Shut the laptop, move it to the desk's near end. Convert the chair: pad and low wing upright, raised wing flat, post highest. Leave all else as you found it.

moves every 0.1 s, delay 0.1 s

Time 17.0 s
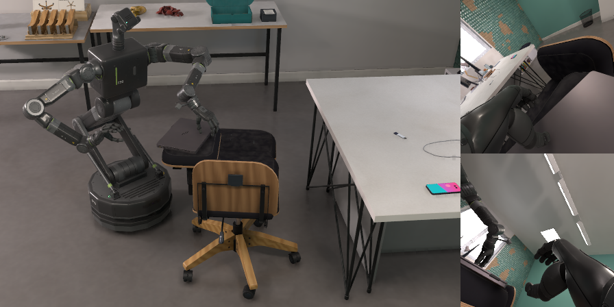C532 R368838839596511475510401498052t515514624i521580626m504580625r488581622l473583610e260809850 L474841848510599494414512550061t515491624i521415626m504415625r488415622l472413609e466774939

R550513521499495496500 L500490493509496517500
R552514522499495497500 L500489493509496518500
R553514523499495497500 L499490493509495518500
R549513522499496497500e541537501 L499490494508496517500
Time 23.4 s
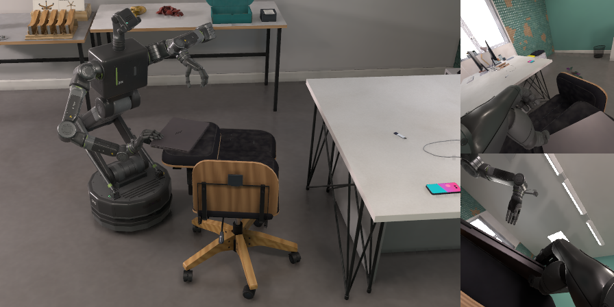C532 R416847844599503486503400500015t515529625i521558627m504559626r488560622l472569610e297840848 L461787875505592462407518531056t515488624i521418625m504418625r487417622l472415609e471752972

Rt501518495i499487496m500496498r500497499l500490500
R500497500501500501500t504534487i499480493m500493496r500495498l500487500
R502486499503500507500t505543479i498475489m501489495r501493497e491488493
R504473499505500514500r501493497
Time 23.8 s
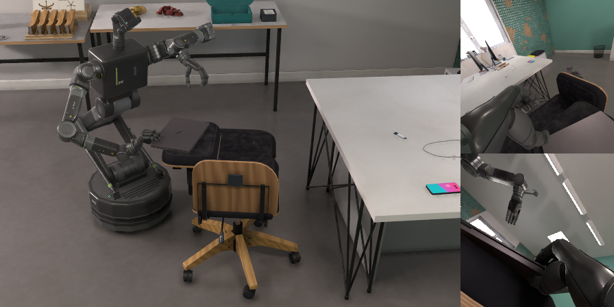C532 R416846844599504486504400500012t515530625i522557626m504558625r487557622l472558610e297840848 L461787875505592462407518531056t515488624i521418625m504418625r487417622l472415609e471752972

R506462499506500518500t505544478l501496499
R507460500506500518500i497479490m500493496 L499498502
R507464500505500516500r501496498l502497499
R507469499505500514500e497489493
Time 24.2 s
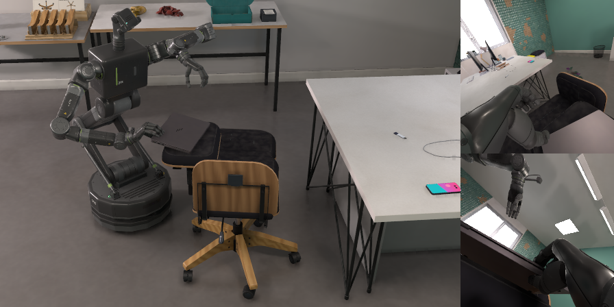C532 R418837843596526487525404493012t515528625i522554626m505555624r487555621l471554610e290833845 L461787875505592462407518531056t515488624i521418625m504418625r487417622l472415609e471752972

R508472499504500513500e503482487
R509473499504500513500e509467478
R510473499504500513500e513452471
R511475497505500513500e517443470
